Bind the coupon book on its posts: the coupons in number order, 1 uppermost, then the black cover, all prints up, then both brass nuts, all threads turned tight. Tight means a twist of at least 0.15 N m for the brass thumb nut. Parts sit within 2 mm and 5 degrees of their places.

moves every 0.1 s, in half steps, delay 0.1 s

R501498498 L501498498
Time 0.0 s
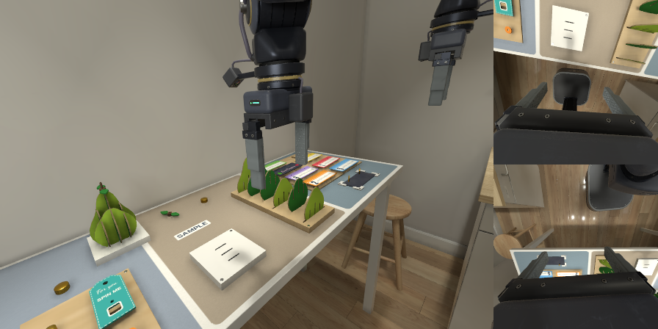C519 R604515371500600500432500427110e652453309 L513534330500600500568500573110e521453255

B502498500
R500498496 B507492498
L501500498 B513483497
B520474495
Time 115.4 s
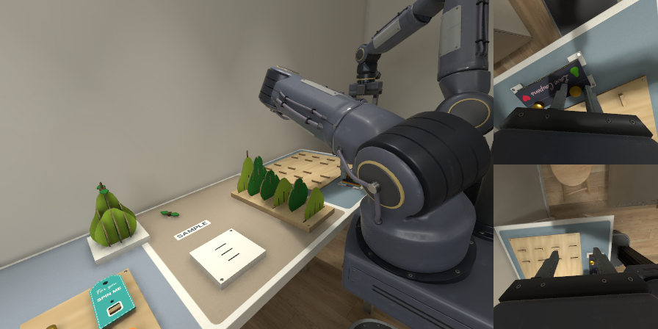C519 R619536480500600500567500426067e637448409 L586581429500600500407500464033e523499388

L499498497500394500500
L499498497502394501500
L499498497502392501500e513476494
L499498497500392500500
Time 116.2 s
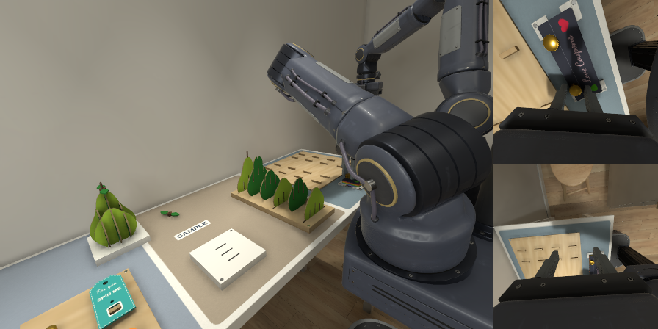C519 R619537479500600500567500426067e638448409 L586581429500600500532500405033e528491386

L499498497500392500500e521478495
L501498498500392500500
L499498497500392500500
L501498498500394500500
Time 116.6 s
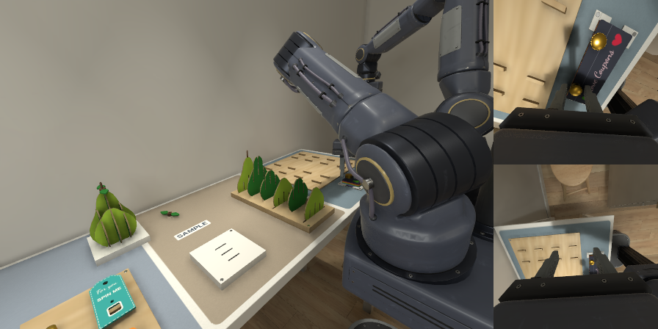C519 R619536480500600500567500426067e638448409 L585581429500600500591500459033e533485384

L501498498500390500500e524478492
L501498498502394501500
L499498497502392501500
L499498497500392500500e527480491
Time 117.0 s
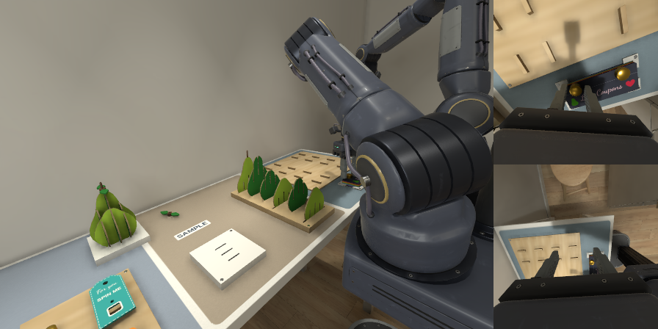C519 R619536480500600500567500426067e638448409 L585581429500600500593500537033e539480383

L501498498501394498500
L501498498501394498500
L499498497500392500500
L499498497500394500478e533486491
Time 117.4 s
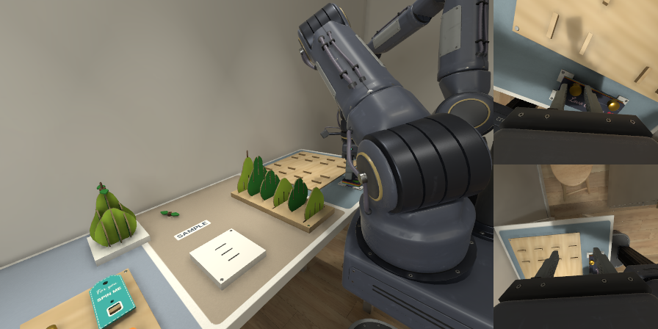C519 R619536479500600500567500426067e637448409 L585581429500600500526500597033e548474380

L501498498500394500500
L501498498500398500500
L501498498502436501500
L499498497502486501500
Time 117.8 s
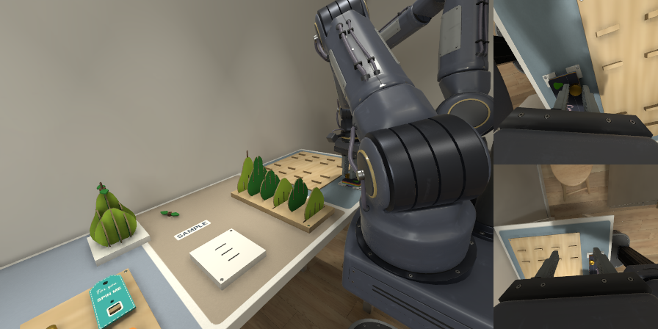C519 R619536479500600500567500426067e637448409 L585581429500600499459501591022e553472378

L499500497500542500500e478508507
L499500497500586500500
L499500497500606500500
L499500497500610500500
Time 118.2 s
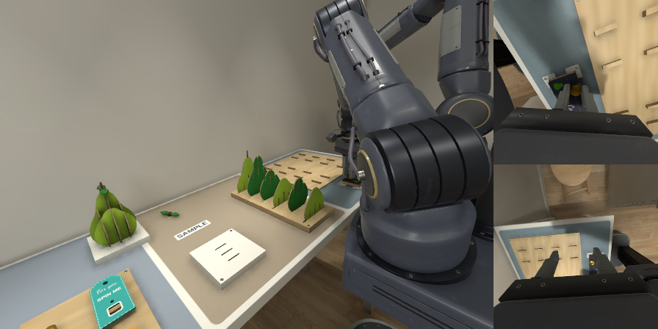C519 R619536479500600500567500426067e637448409 L585581429500600500490500600022e549473379

L499500497500610500500e458524514
L499500497500608500500
L499500497500608500500
L499500497500608500500
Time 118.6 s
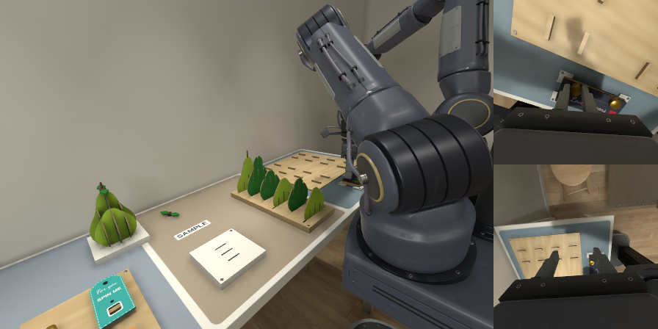C519 R619536480500600500567500426067e638448409 L585581429500600500567500574022e541478382

L501500498500606500500e467526513
L501500498500606500500
L499500497500606500500
L501500498500606500500
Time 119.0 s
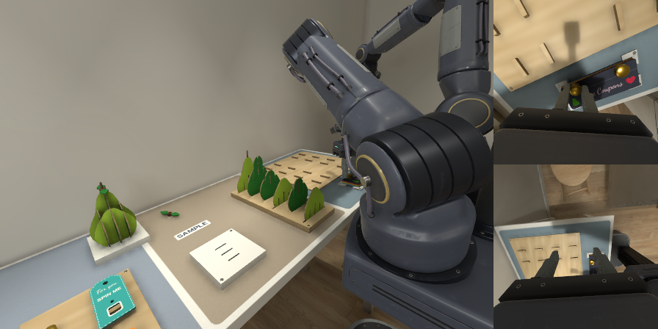C519 R619536479500600500567500426067e637448409 L585581429500600500600500502022e535483384

L501500498500606500500e475530510
L501500498500608500500
L499500497500608500500
L499500497500606500500e479528509
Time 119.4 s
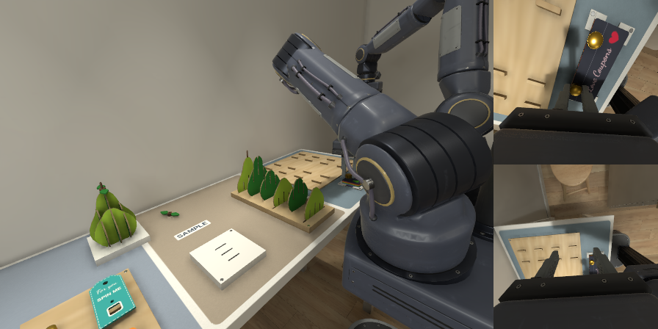C519 R619536479500600500567500426067e638448409 L585581429500600500570500428022e529489385

L501500498500606500500
L501500498500608500500
L501500498500610500500e484528507
L501500498500608500500
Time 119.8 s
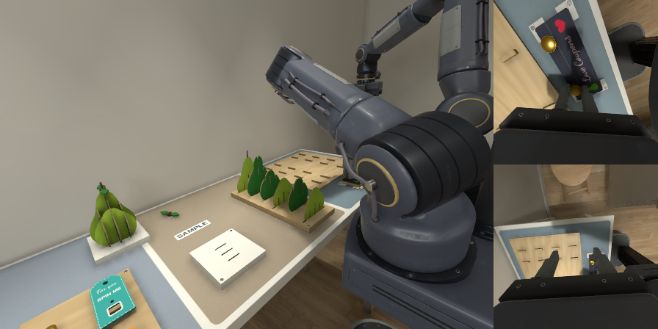C519 R619536479500600500567500426067e637448409 L585581429500600500497500400022e526494387

L499500497500608500500
L499500497500608500500e487528506
L499500497500608500500
L499500497500608500511
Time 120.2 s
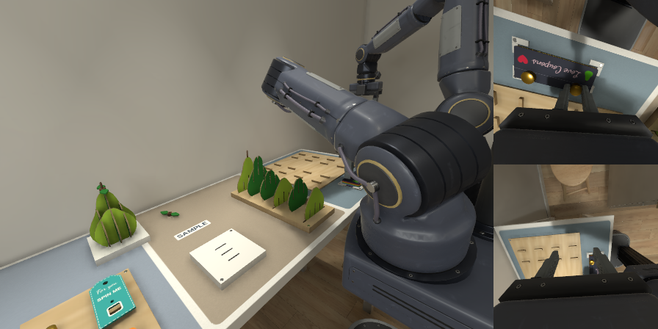C519 R619537479500600500567500426067e638448409 L585581429500600500432500427022e523498388

L499500497500608500500e492524505
L499500497500600500500
L501500496500564500500
L501500496500520500500
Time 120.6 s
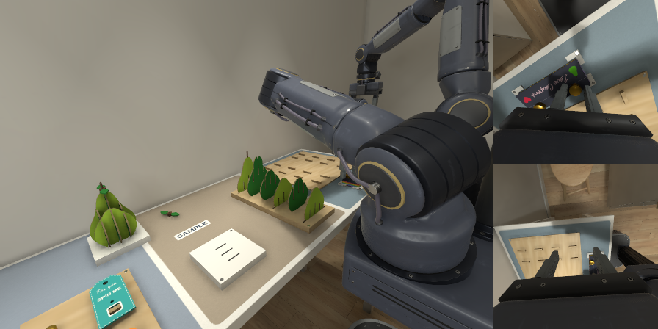C519 R619536480500600500567500426067e638448409 L585581429500600500400500498033e521503388

hold
hold
hold
hold
L501498498502456501500
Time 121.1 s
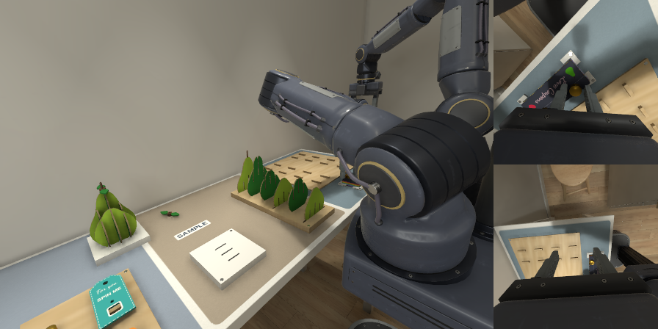C519 R619536479500600500567500426067e638448409 L585581429500600500400500507033e521503388

L501498498502410501500e507486498
L499498497500392500500
L499498497500394500500
L499498497500392500500e510482497
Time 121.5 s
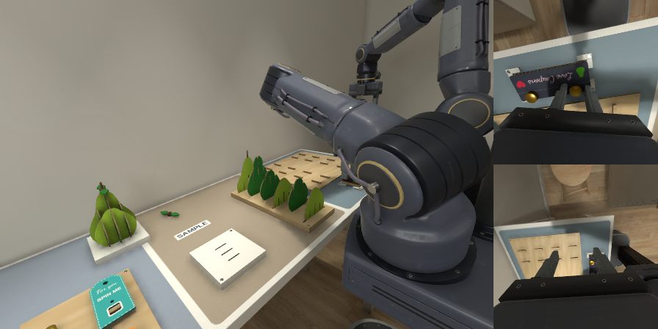C519 R619536480500600500567500426067e638448409 L585581429500600500421500438033e523499388

L501498498500390500500
L501498498500392500500
L501498498500392500500e513476494
L499498497500390500500
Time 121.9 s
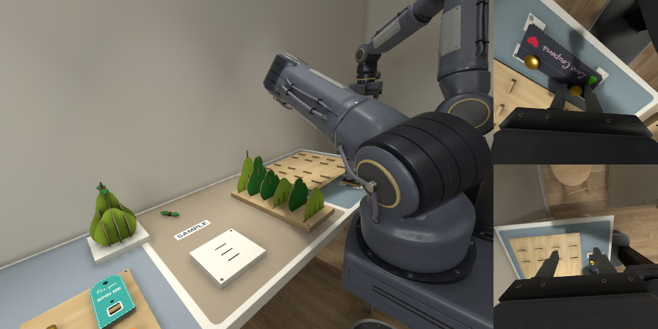C519 R619536480500600500567500426067e638448409 L585581429500600500481500402033e525495387

L499498497502392501500e515478495
L501498498502394501500
L501498496500392500500
L499498497500392500500
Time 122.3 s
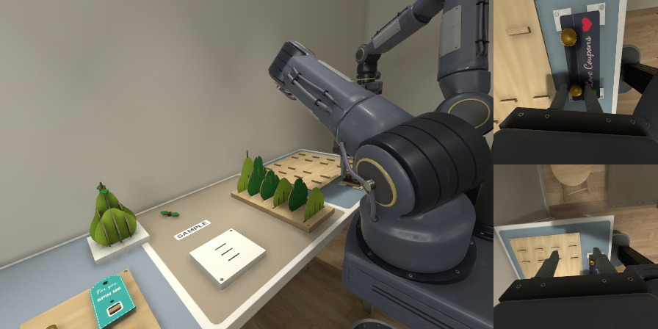C519 R619536479500600500567500426067e638448409 L586581429500600500566500425033e530488385

L499498497500392500500e517480494
L501498498501392498500
L499498497501392498500
L499498497500394500500
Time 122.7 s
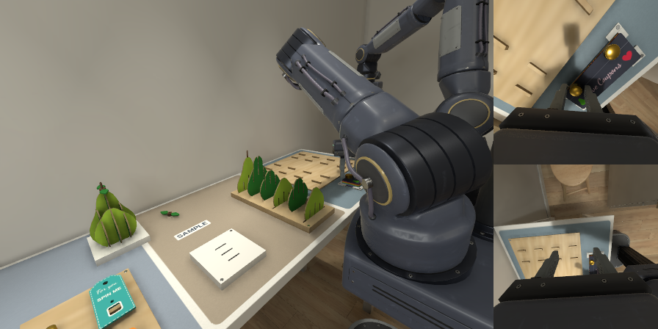C519 R619536480500600500567500426067e638448409 L585581429500600500599500487033e533485384

L501498498500392500500e526480493
L501498498500394500500
L499498497500390500500
L499498497502394501500
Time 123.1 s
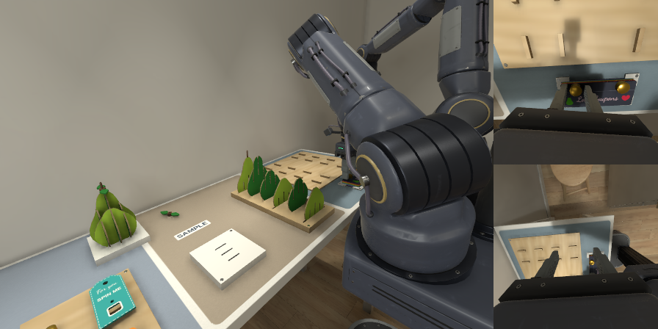C519 R619536480500600500567500426067e638448409 L585581429500600500577500563033e539479382

L501498496500392500500e531482493
L501498496500392500500
L499498497500392500478
L499498497500392500500
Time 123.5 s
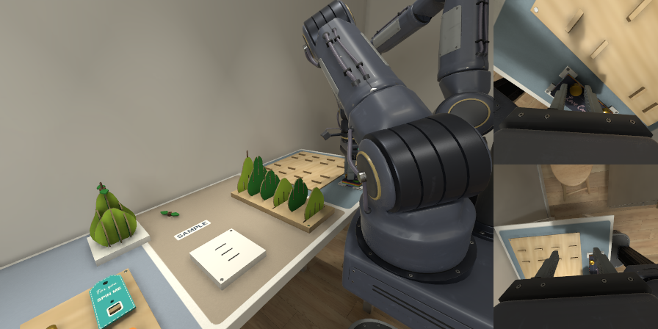C519 R619536480500600500567500426067e637448409 L585581429500600500496500600033e549474379

L499498497502400501500e531488491
L501498498502440501500
L501500498500486500500
L501500498500542500500
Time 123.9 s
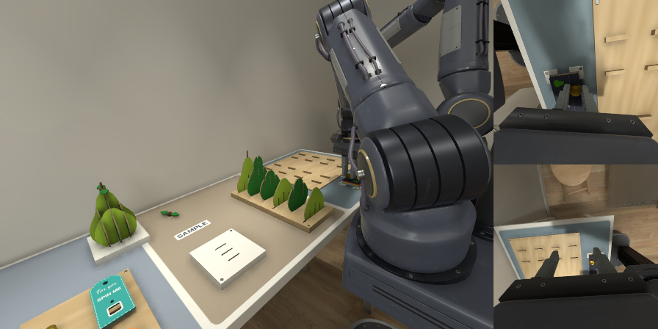C519 R619536479500600500567500426067e637448409 L585581429500600500451500587022e553472378

L501500498500586500500
L499500497500606500500
L499500497500608500500
L499500497500606500500e459522512
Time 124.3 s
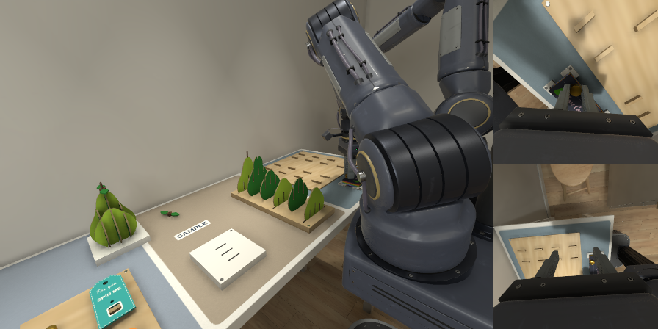C519 R619536480500600500567500426067e637448409 L585581429500600500512500599022e548474380

L499500497500608500500
L499500497500608500500
L501500496500608500500
L500500496500608500500e465528512
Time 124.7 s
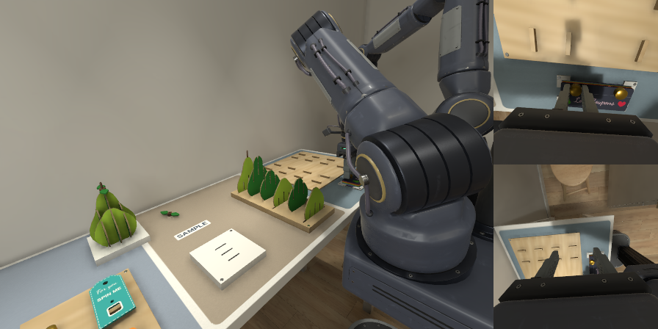C519 R619536479500600500567500426067e638448409 L585581429499600500581500559022e541478382

L500500496498606499500
L499500497498606499500
L499500497500610500500
L499500497500606500500
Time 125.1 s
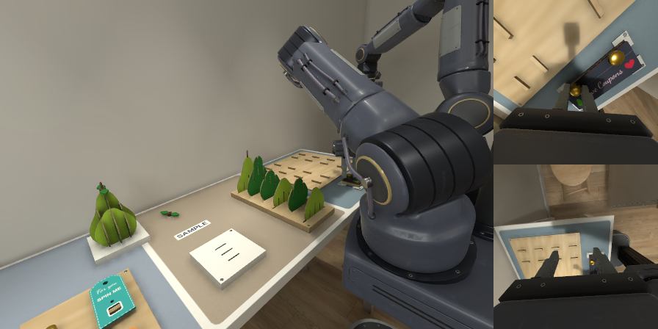C519 R619536480500600500567500426067e638448409 L585581429500600500598500482022e534484384

L499500497500608500500e475530510
L499500497500606500500
L499500497500610500500
L499500497500608500500e482528508
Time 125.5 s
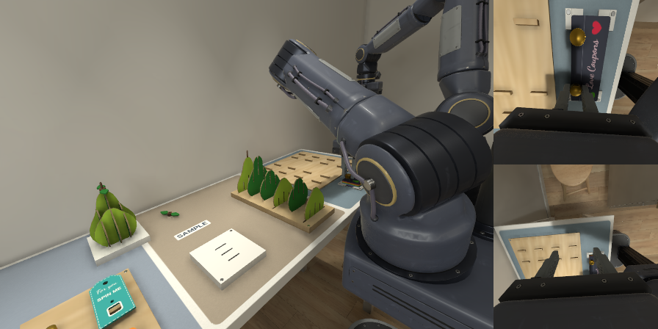C519 R619536480500600500567500426067e638448409 L586581429500600500554500416022e529489386

L499500497500606500500
L499500497500606500500
L499500497500608500500e487526506
L499502497502606501500
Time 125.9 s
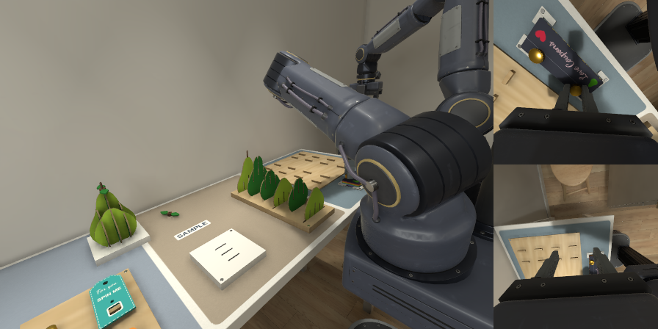C519 R619537479500600500567500426067e637448409 L586581429500600500466500406022e524496387

L499502497502606501500e489528506
L499502497500610500500
L499502497500608500511
L499502497500606500500e492524505
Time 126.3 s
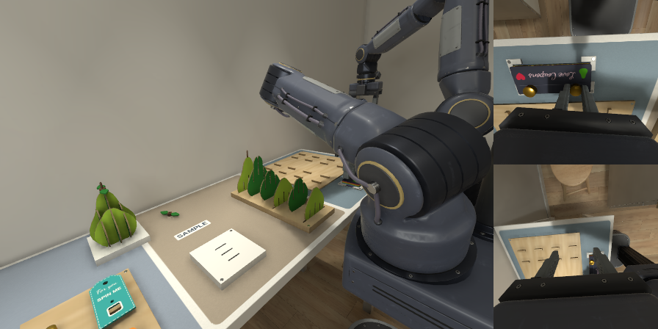C519 R619536479500600500567500426067e638448409 L585581429500600500413500451022e522500388

L500502500500602500500
L500502500502562501500
L501500498502522501500
hold
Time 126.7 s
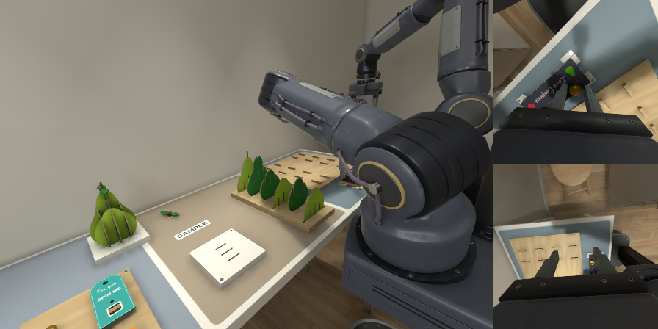C519 R619537480500600500567500426067e637448409 L585582429500600500400500507033e521503388

hold
hold
hold
L499500497500454500500e502498501
L499500497500410500500
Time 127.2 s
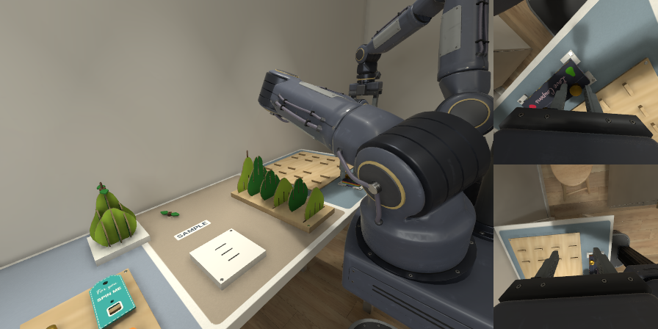C519 R619536480500600500567500426067e637448409 L585582429500600500400500494033e521503388

L501498498500392500500
L501498498500394500500e510482497
L499498497500390500500
L499498497500392500500
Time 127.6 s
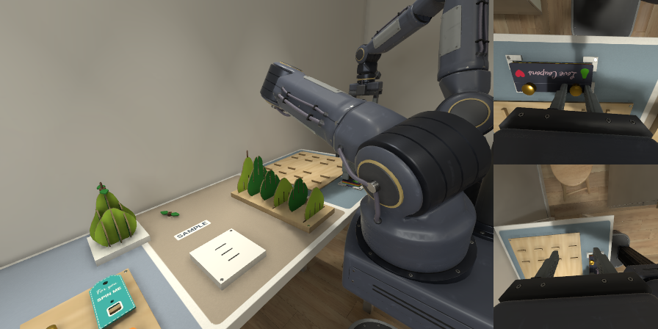C519 R619537479500600500567500426067e637448409 L585582429500600500429500430033e523500388

L501498498500394500500e512480496
L501498498500394500500
L499498497500394500500
L501498498502394501500e513478494
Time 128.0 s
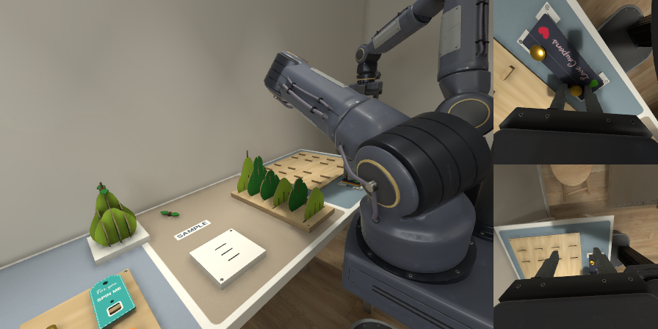C519 R619536480500600500567500426067e638448409 L585582429500600500502500400033e526495387

L500498496502394501500
L500498496500392500500
L501498498500392500500
L501498498500394500500e517480494
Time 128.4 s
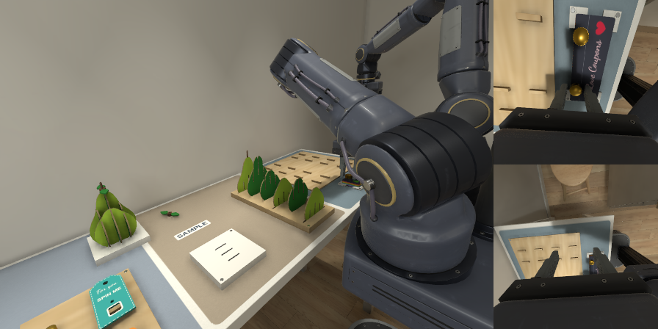C519 R619536479500600500567500426067e638448409 L585582429500600500574500433033e530489385

L499498497501394498500
L499498497501392498500
L501498498500392500500e526478493
L501498498500394500500
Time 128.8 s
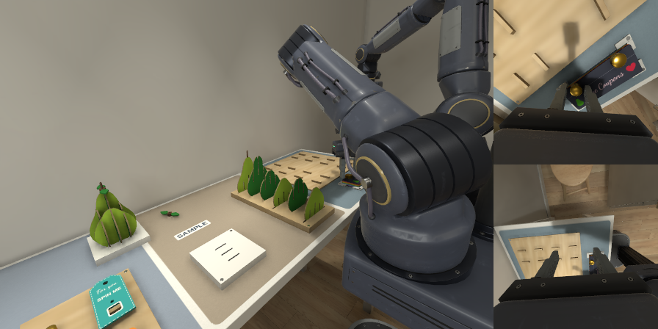C519 R619536479500600500567500426067e638448409 L585581429500600500598500518033e536482383

L499498497500392500500
L499498497500392500500e529478492
L501498498500392500500
L501498498500394500500
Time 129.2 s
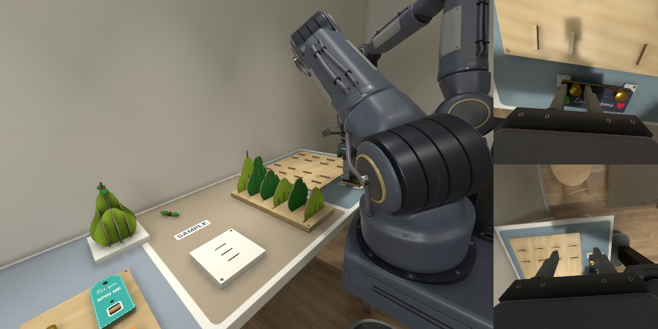C519 R619536480500600500567500426067e638448409 L585581429500600500563500578033e541479382

L501498498502392501500e531482491
L499498497502394501478
L499498497500392500500
L500498496500402500500
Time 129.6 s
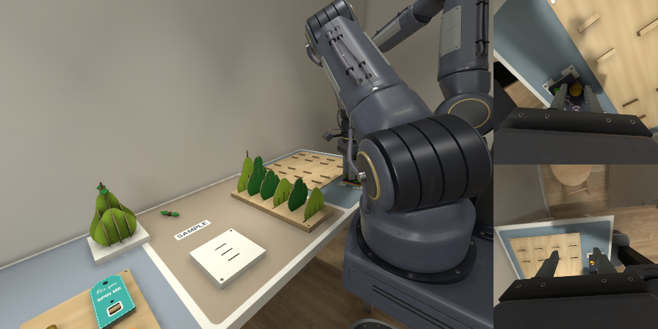C519 R619536479500600500567500426067e637448409 L585581429500600500487500599033e548474380

L501498498500436500500
L501500498500484500500
L499500497500542500500e480510507
L499500497500586500500
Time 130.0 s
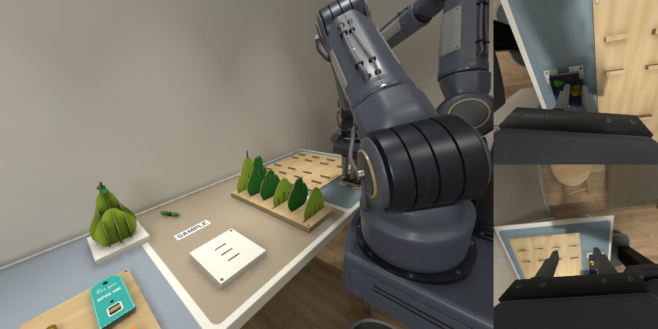C519 R619536479500600500567500426067e637448409 L585581429500600500463500593021e551473379

L499500497500604500500
L499500497500608500500
L499500497500608500500e461522513
L499500497500606500500
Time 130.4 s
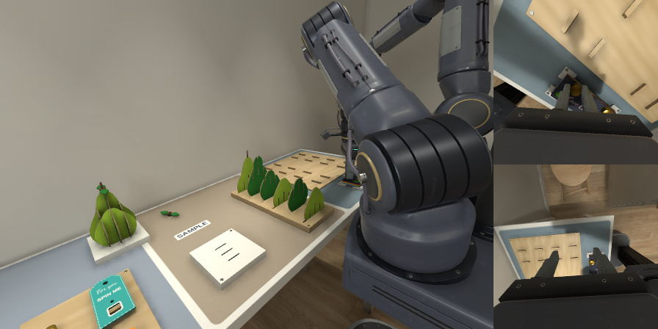C519 R619536479500600500567500426067e637448409 L585581429500600500532500595021e546475380

L499500497500606500500
L501500498500610500500e465528512
L501500498500610500500
L499502497500608500500
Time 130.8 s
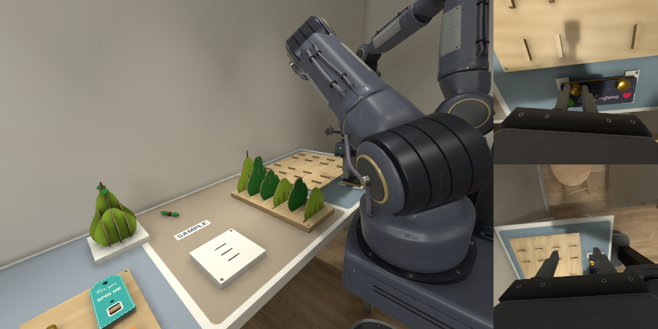C519 R619536479500600500567500426067e637448409 L585581429500600500591500542021e538480383

L499500497500608500500
L499500497500606500500e474530511
L499500497500606500500
L499502497500606500500
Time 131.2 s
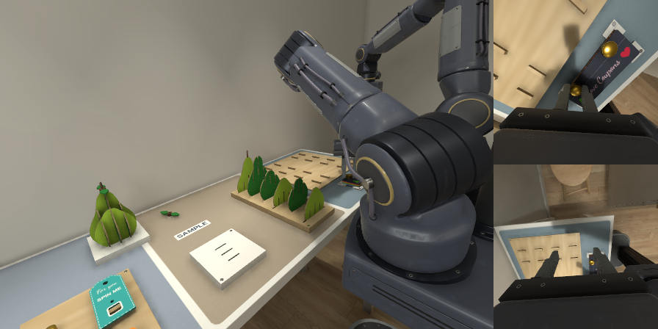C519 R619536480500600500567500426067e637448409 L585581429500600500593500462021e532486384

L501502498499606502500
L501502498499608502500e481532510
L501502498500606500500
L501502498500608500500
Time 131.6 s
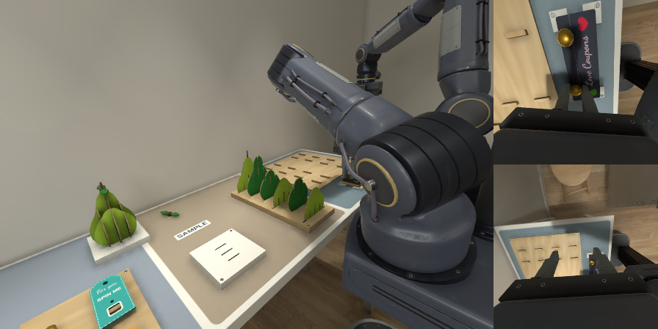C519 R619536479500600500567500426067e637448409 L585581429500600500536500407021e528491386

L501502498500608500500
L501502498500608500500e483530506
L501502498500606500500
L501502498500608500500
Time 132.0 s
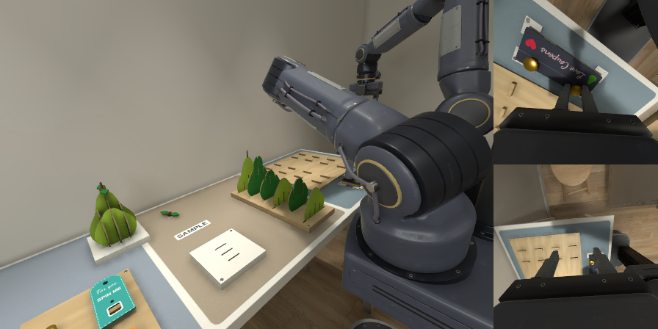C519 R619536479500600500567500426067e637448409 L585581429500600500457500410021e524497387

L501502498500608500500e488526504
L501502498500606500500
L501502498500608500500
L500502496500602500500e492524505
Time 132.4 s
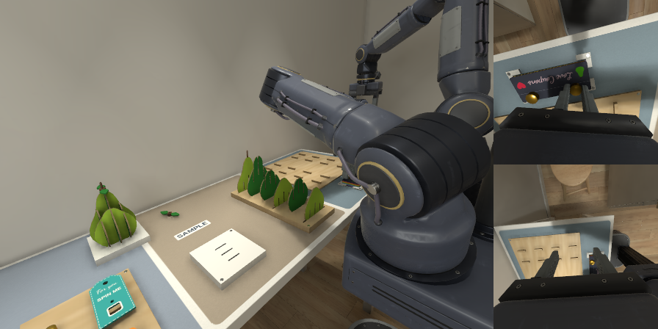C519 R619536480500600500567500426067e638448409 L585581429500600500403500478022e522502388

L500500496500566500500
hold
L499500497500504500500
hold
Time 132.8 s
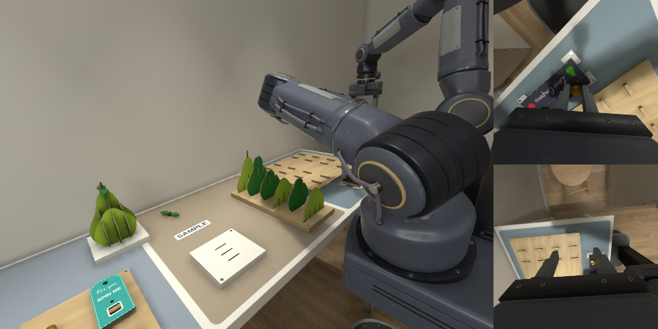C519 R619536480500600500567500426067e637448409 L586581429500600500400500506022e521504389

L499500497500504500500
L499500497500510500500
L500500496500516500500
L500500496500512500500
hold
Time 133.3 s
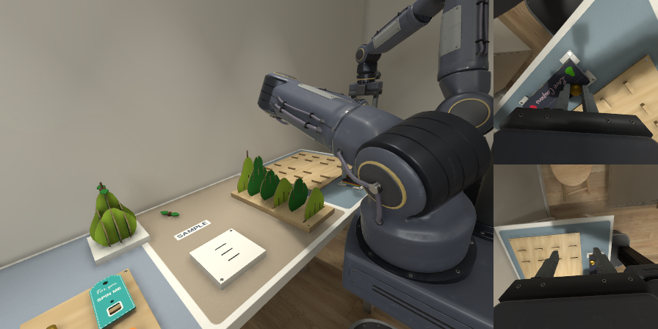C519 R619536480500600500567500426067e637448409 L586581429500600500401500514022e521505389

L499500497
hold
L499500497499500502514
hold
hold
